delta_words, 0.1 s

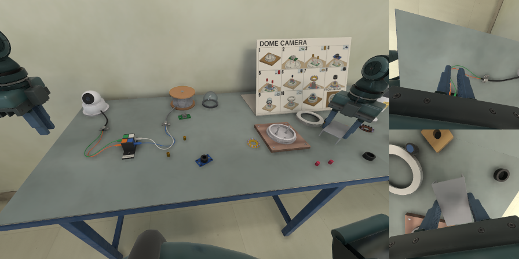R 483 347 411, -1 100 0, 57 0 -82, 52. L -403 271 330, 0 100 -1, -13 1 99, 14. Base. Head -14 40. Camera 400, 0 64 77, 100 0 0

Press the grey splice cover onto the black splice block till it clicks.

R left 12 up 35 near 1 cw 1 close 10 E501499
